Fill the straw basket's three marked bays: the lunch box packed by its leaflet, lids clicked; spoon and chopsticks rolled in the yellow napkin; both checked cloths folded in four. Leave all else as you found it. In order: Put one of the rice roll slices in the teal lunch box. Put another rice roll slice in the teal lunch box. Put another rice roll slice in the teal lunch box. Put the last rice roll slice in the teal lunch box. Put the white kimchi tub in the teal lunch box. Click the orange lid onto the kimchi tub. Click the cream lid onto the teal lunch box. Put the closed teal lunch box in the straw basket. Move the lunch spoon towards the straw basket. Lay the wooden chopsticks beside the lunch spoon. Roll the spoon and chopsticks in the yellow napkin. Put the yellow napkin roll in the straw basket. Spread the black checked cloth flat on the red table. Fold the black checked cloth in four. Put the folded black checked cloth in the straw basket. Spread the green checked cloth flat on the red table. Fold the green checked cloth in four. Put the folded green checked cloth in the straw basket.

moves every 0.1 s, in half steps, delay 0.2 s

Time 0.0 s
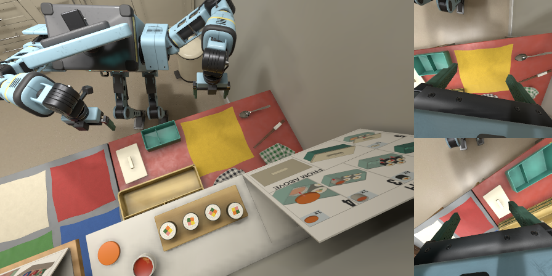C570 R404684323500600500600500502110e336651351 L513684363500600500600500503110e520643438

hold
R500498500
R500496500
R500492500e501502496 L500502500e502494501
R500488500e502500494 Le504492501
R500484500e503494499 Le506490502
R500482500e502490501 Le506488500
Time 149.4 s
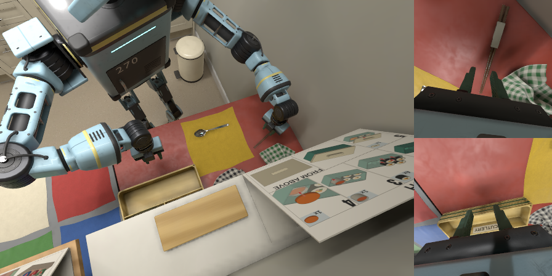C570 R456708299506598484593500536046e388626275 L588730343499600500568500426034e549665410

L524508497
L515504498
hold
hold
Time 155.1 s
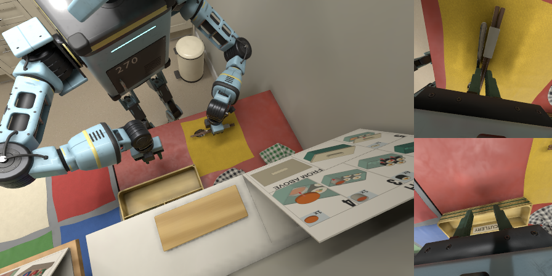C570 R456708299506598484593500536046e388626275 L520733343500600500531500405011e543679417

hold
hold
hold
L500502500499500502500
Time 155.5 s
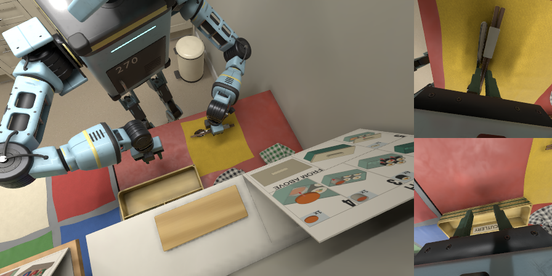C570 R456708299506598484593500536046e388626275 L520734343500600500531500405011e543680417

L502504501
L502506501499500504500
L502506501
L501508503499500504500
L501506503499500504500
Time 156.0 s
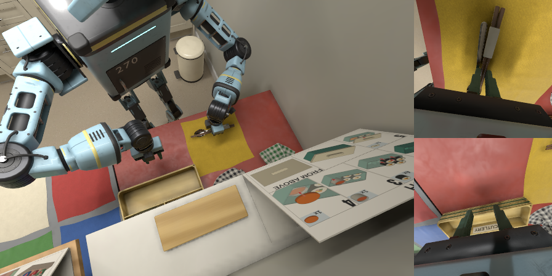C570 R456708299506598484593500536046e388626275 L520735344498600500531500405011e543680418

hold
hold
L500504500
hold
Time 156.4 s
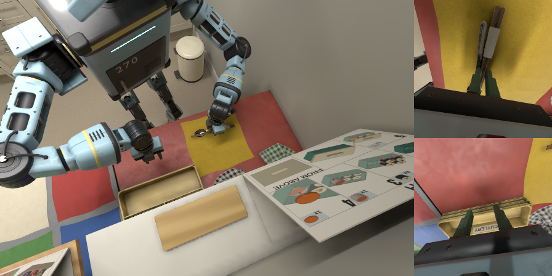C570 R456708299506598484593500536046e388626275 L521736344496600499531500405011e543681419

hold
L500504500500500500510
L500504500500500500508
hold
hold
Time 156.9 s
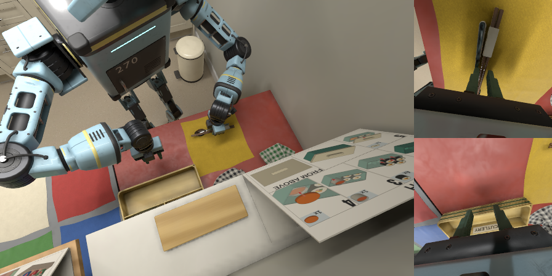C570 R456708299506598484593500536046e388626275 L521736344496600499531500405021e543681419

hold
L497504501
hold
hold
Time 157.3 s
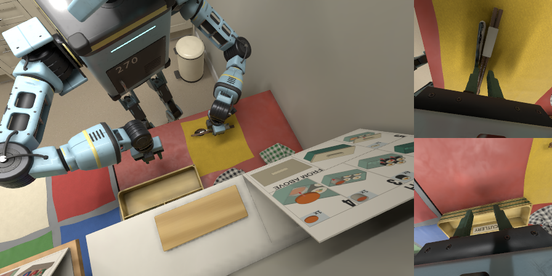C570 R456708299506598484593500536046e388626275 L521736344496600499531500405019e543681419

hold
L499494502
L499486502500500500503
L500478500
L500476500
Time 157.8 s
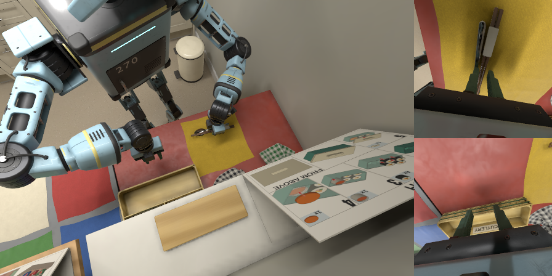C570 R456708299506598484593500536046e388626275 L521735344496600499531500405019e543681419

L503478499
L502480501
L500488500
L498496499
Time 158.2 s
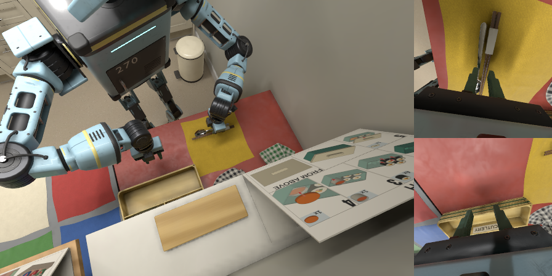C570 R456708299506598484593500536046e388626275 L521731344496600499531500405022e544679419

hold
L500500500
R501502503 L501500503500498500503
R509506518502500501500 L507500511500486500500
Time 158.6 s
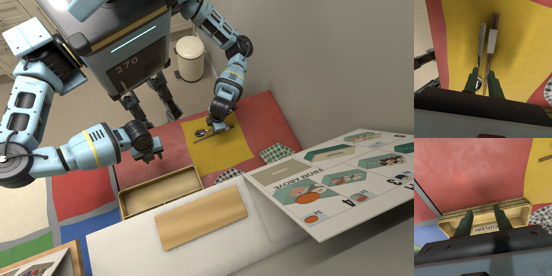C570 R456708299506598484593500536046e388626275 L521729344496600499531500405022e545678418

R518512535504500501500 L511500518500472500500
R522516543504500501500 L514500521502466501500
R522516544504500501500 L516500522502464501503
R522516543504500501500 L514500523503464499500
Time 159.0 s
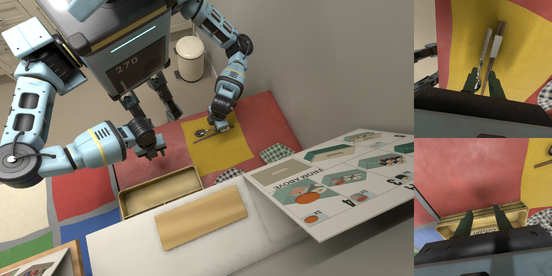C570 R458710304506599485593500536046e392627275 L523729347496600498544500410025e545679421

R522516543504500501497e548508508 L514500523501464498500
R522516543504500501500 L514500521500466500500
R522514543504500501500 L514500523502466501503
R522514543506500502500 L514500521502466501500
